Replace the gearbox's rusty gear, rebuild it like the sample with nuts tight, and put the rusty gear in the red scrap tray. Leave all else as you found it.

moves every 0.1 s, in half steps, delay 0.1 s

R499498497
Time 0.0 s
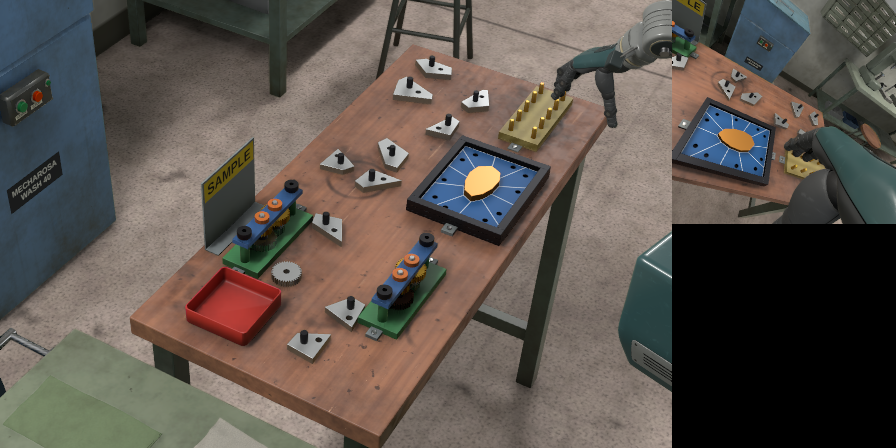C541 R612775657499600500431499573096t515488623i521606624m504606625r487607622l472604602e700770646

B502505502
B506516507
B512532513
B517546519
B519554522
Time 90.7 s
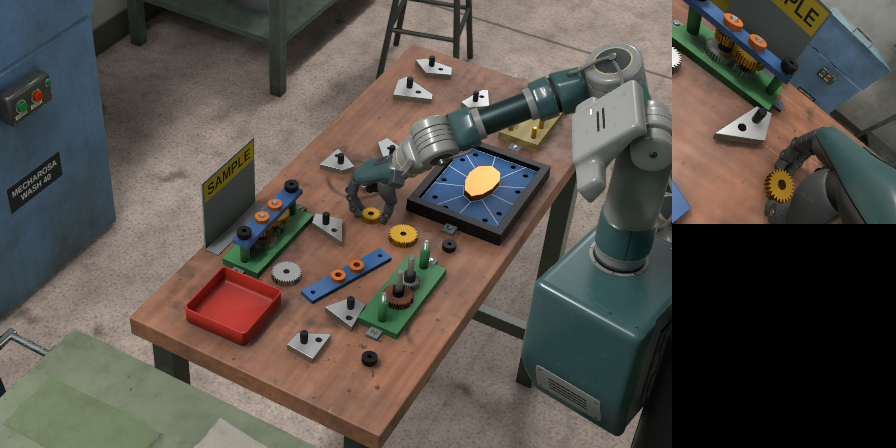C541 R521832651500600500413500550037t515521625i523572625m506573625r490542557l478541551e620755646

Ri500506500r500499506l500499504
R501498498
R501486498r500499505l500500502
R499468497t500505500i500498500m500498501r500500503l501499504
R500442493500498500500t500506500i500496500m500496500
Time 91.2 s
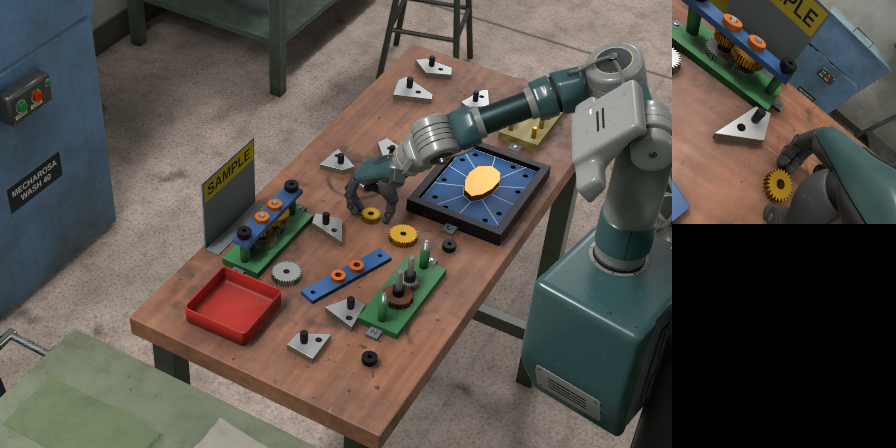C541 R521831651500600500413500550044t515518625i523579625m506576625r490540565l478540557e621755646

R500424484500494500500t500506500i500495500m500495500
R505412464500488500500i500495500m500495500
R509412440500480500500t500501500i500495500
R514428416500470500500t500501500i501500500m500499500e526468492
R517452397500462500500t500505499i500498500m500498499l500500499
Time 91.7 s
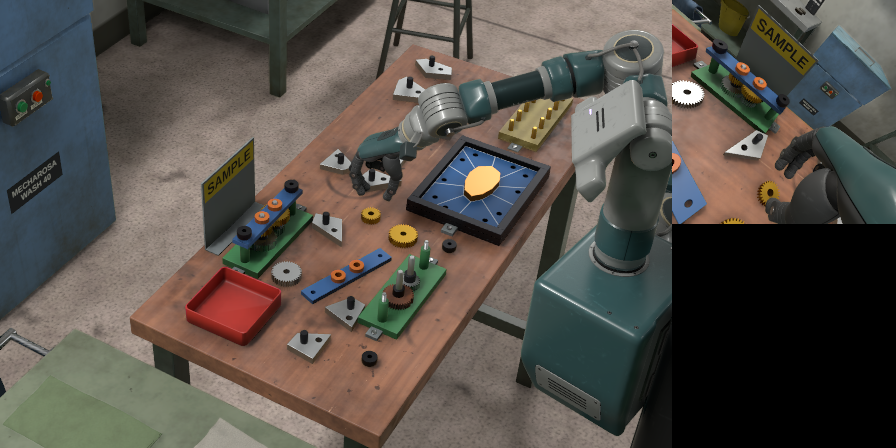C541 R523810640500600500407500538030t515525625i524571625m506569625r490540566l478539560e626746644

R519476386500458500500t500500499i500498500m500499500l501500500
R521490383500458500500t500499500i500497500
R521498383500458500500m500501500
R519498382500458500500e491492500
R519500382497458501500e483488497
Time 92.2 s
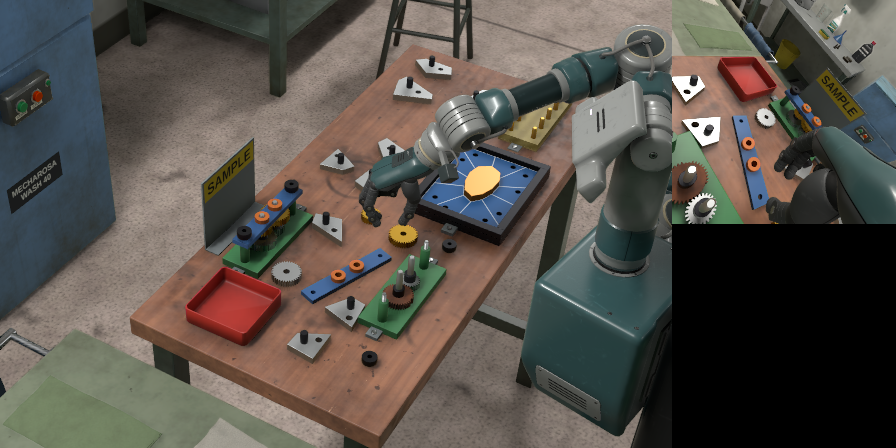C541 R527807614500600501400500506029t515525624i524569625m506569625r490540566l479539559e628745644

R518506388497460501500
R515536417498470499500
R509562448500482500500
R505574475500492500500
R503566490t500504500i500497500m500497500
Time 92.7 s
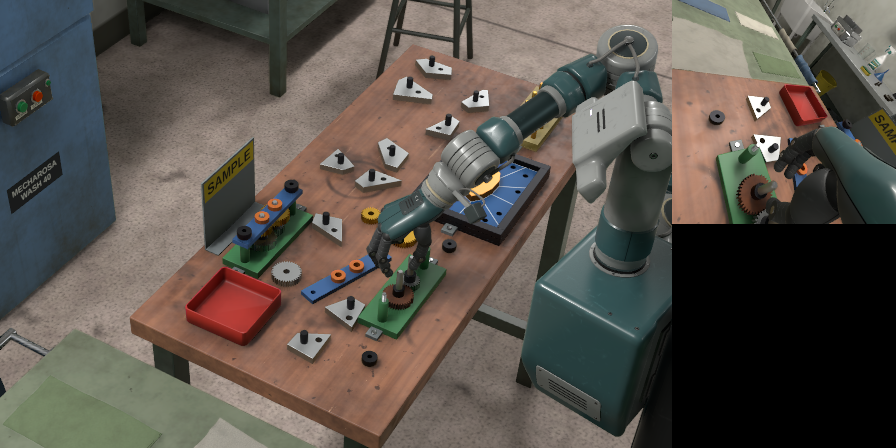C541 R531816594500600500402500480029t515525624i524569625m506569625r490540566l479539559e621745644

R502550497t500509500i500491500m500492500
R501534498m500491500
R499516497500500500500t500505499i500498500m500498500
Rt501509497i499496498m500497498r500500497l500500498
Rt502514496i499494498m500495498
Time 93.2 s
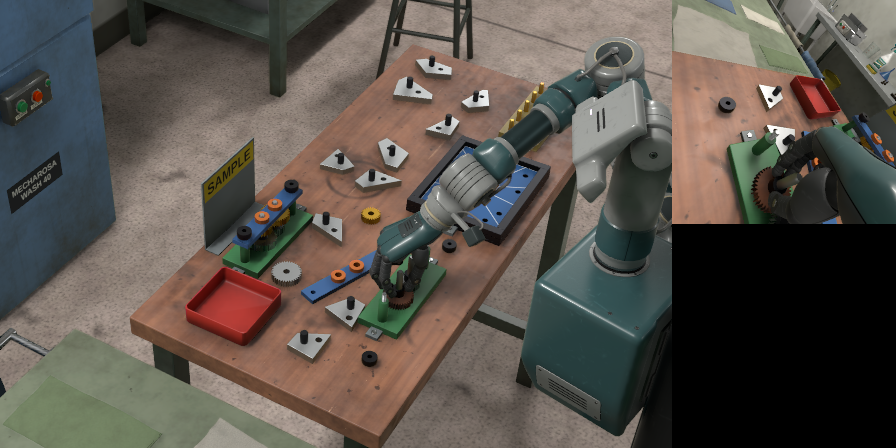C541 R531825594500600500402500479015t515532624i524562625m506562625r490540566l479539559e619752645

Rr500500497l501500497
Rt501512496r500500497l501501497
R499494497t501512496
R498480499r500500497l500500498
R498458499r500501497l500500498e510472494
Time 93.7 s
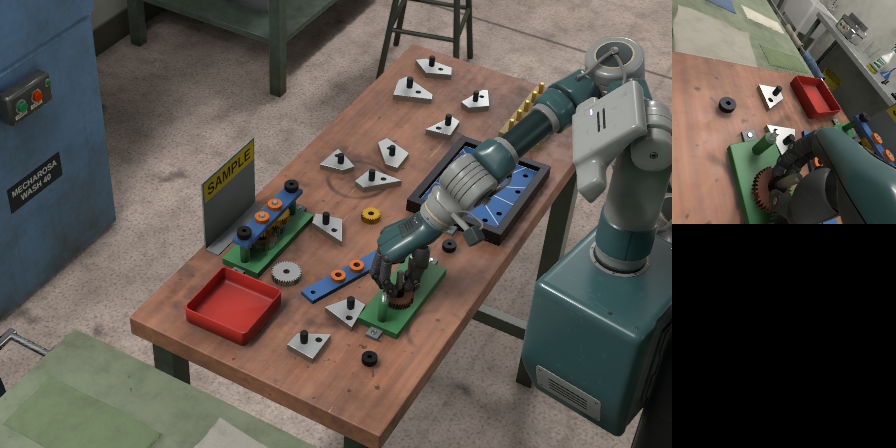C541 R531824594500600500402500479013t515534624i524561625m506562625r490540561l479540555e619752645

R498440499t500511497l500500498e516462493
R494430503t501512496r500501497l500501498e517460491
R488426509500502500500e515464490
R466442531500506500500r500501498l500501499e502474492
R440468556500510500500l500501499e480490495
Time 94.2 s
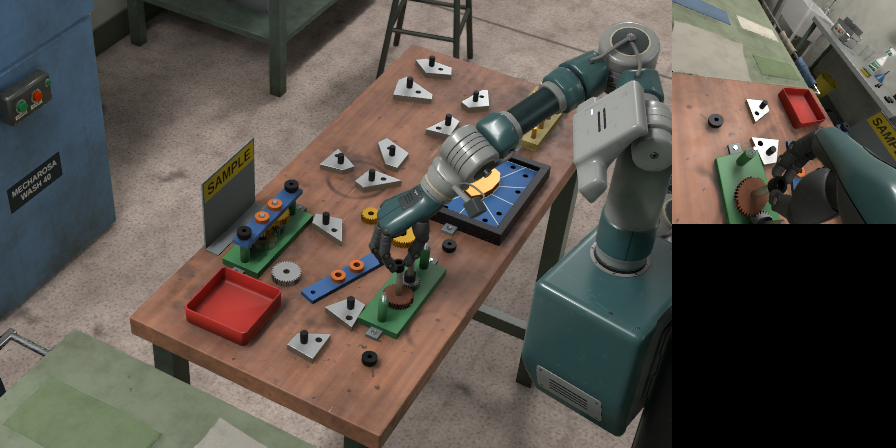C541 R530809595500600500402500480012t515534624i524561625m506562625r490541557l478540552e621744644

R422492573500514500500t500507498i499497499m500496498r500501499e463502500
R417502577500514500500l500501499e454506499
R421516574502514501500t500509498i499496499
R427534571502514501500t501510497i499495498m499495498
R441558559502512501500t501512496m499494497
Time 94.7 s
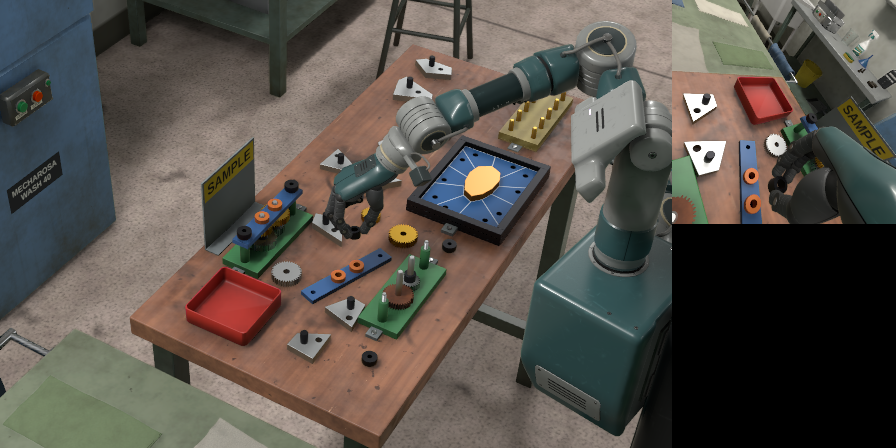C541 R510809613501600500400501491013t515534624i524561625m507563625r490542556l478542551e612743643

R457580542502508501500
R475588523t501512496i499494498m500493497e467540502
R490578506m500493498
R498558499
R502540497t501511497
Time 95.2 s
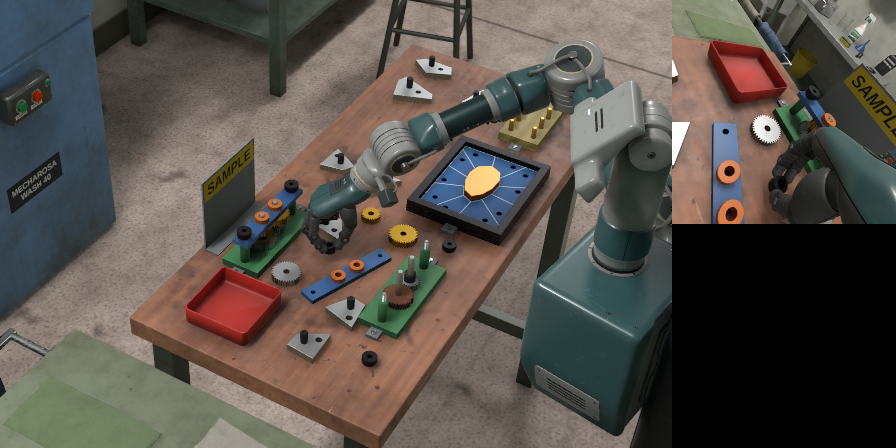C541 R502828622501600500400501496012t515534624i524561625m506562625r490542556l478542551e602752643

R502522497t501508498i499496499m500495498r499501500
R502510497
Rt501509497
Rt501511497i499495499m500495498
Rt501512496m500494498
Rt501509498i500496499m500496499
Rt500503500i500499500m500499500
Rt500499500i500501500m500501500
Rt500499500i500502500m500502500
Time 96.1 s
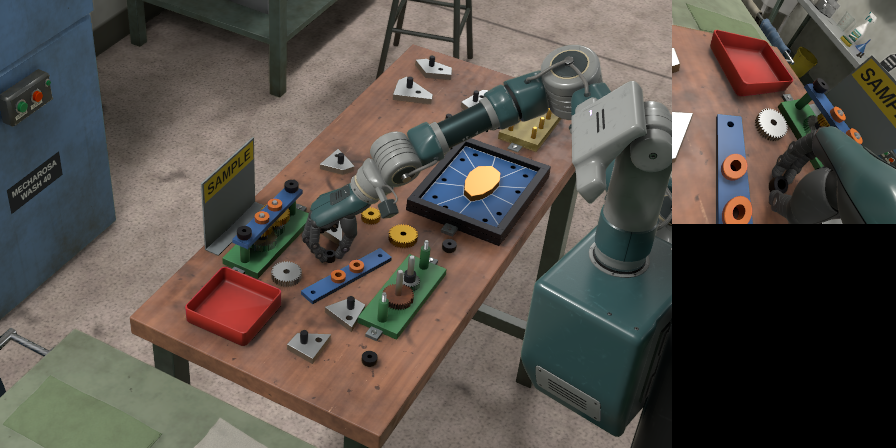C541 R502832622500600500400500496014t515533624i524561625m506562625r489543556l478542551e601755643

Rt500498500i500503500m500502500
Rt500498500i500503500m500503500
R500498496500502500500t500494500i500505500m500505500r500499502l500499501
Rt500492500i500505500r500498503l500498504
R500498496500500500500m500502501r500498506l501497504
